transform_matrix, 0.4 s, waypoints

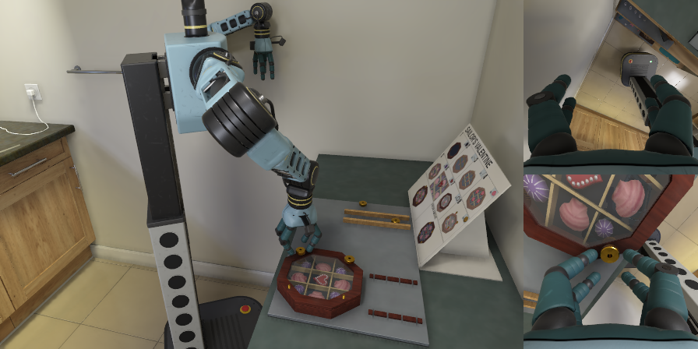R 227 -325 64, 0 9 -100, -100 2 1, 33, tips 19 -25 131, 19 24 131, -19 24 131, -19 -23 131. L 322 359 376, 0 0 -100, 0 -100 0, 106, tips 19 61 131, 19 -61 131, -19 -61 131, -19 61 131. Base. Camera -32 -1072 662, 20 87 -44, 97 -24 -4
right matrix: -0.019 -1.000 -0.005 0.227 -0.996 0.019 0.089 -0.325 -0.089 0.007 -0.996 0.064; gripper: 0.033; thumb: 0.019 -0.025 0.131; index: 0.019 0.024 0.131; middle: -0.019 0.024 0.131; ring: -0.019 -0.023 0.131
left matrix: 1.000 0.003 -0.004 0.322 0.003 -1.000 0.004 0.359 -0.003 -0.004 -1.000 0.376; gripper: 0.106; thumb: 0.019 0.061 0.131; index: 0.019 -0.061 0.131; middle: -0.019 -0.061 0.131; ring: -0.019 0.061 0.131
base: 0.000 0.000 0.000

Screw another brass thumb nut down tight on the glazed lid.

right matrix: 0.836 -0.543 -0.075 0.212 -0.541 -0.840 0.046 -0.334 -0.088 0.002 -0.996 0.064
left matrix: 1.000 0.003 -0.003 0.322 0.003 -1.000 0.002 0.359 -0.003 -0.002 -1.000 0.376
